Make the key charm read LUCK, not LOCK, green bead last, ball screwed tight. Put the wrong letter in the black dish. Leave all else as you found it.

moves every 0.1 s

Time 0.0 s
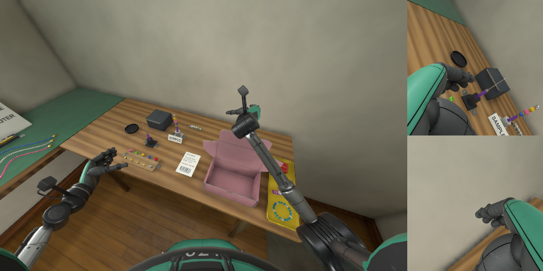C547 R541590374471551581594500534096t515488623i521606624m504606625r487607622l472604602e572598256 L416610325567518572574489434096t515512623i521394624m504394625r487393622l472396602e410586188 E499543

R500500498 L498503497e501506509
Rm500498500 L499503497
Ri498500500m500481499r500489501l500498501
Ri496500500m500456485r500458494l502476507
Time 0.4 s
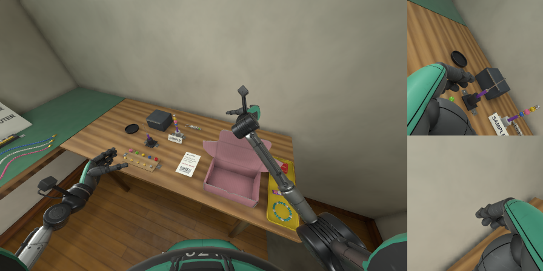C547 R541591374471551581594500534096t515488623i520606624m504593625r487599622l472602603e572598256 L417611325567519572574489434096t515512623i521394624m504394625r487393622l472396602e411587188 E499543

Ri495500500m502445462r502437467l506446496
Rm502460457r503450448l507439468
Ri498500500m502483470l505462455
Rl501489465
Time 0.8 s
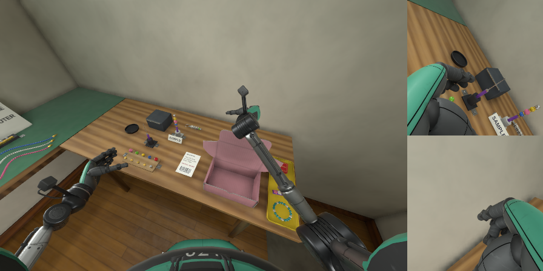C547 R541590374471551581594500534071t515488623i516605624m506544580r490539572l479537570e573598256 L417610325567519572574489434096t515512623i521394624m504394625r487393622l472396602e411587188 E499543

Rm500499494l500501487
Ri500499500m500500495r500501495l500502494
R503496499498497497500t500506501i500494501
R506489500495492493500t500511501i500489501
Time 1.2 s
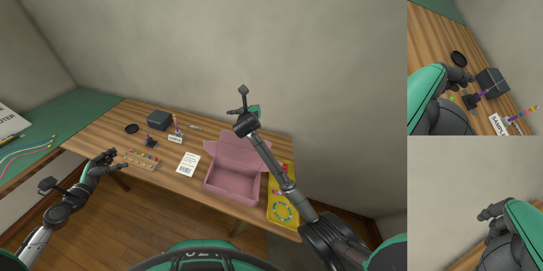C547 R541589374470554579593498537066t515491624i516601625m506544574r490540567l478539560e573598257 L417611325567519572574489434096t515512623i521394624m504394625r487393622l472396602e411587188 E499543

R510484501491486488500t500512501i500486501
R512482500488481485500t500513500i500486500
R513487497486478483500t500513500i500487500
R513495494486476481500t500513500i500487500e531476516
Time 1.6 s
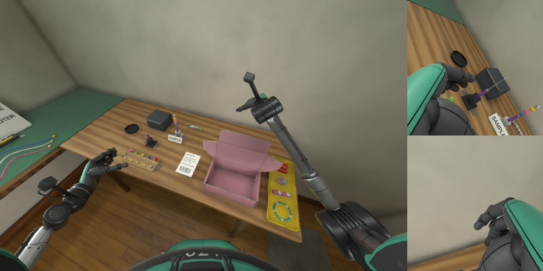C547 R546584373465573558577487562040t515508624i516583625m506544574r490540566l479539560e584591262 L417610325567519572574489434096t515512623i521394624m504394625r487393622l472396602e411587188 E499543

R511504493486476480500t500513500i500488500e528476514
R508508493485476481500t500511500i500488500
R505510494485476481500t500509500i500489500
R503511495485476481500t500509500i500496500
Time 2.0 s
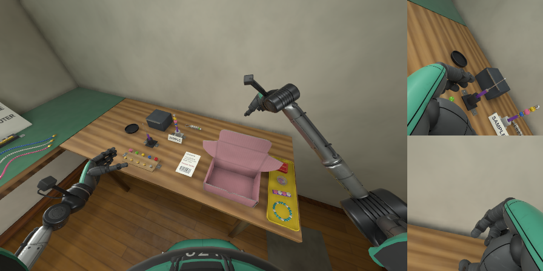C547 R549588370474592530547485587019t515521624i516568625m506543574r490540566l479539560e595582265 L417610325567519572574489434096t515512623i521394624m504394625r487393622l472396602e411586188 E499543

R502512495485476480500t500505500i500498500
R502512495485476480500t500506499i500491498m500500499r500500499l500500499
R502512494487476483500t500501500i499498500m501500500r500500499l501500500
R502513493489474487500t500504499i500497499m501500500
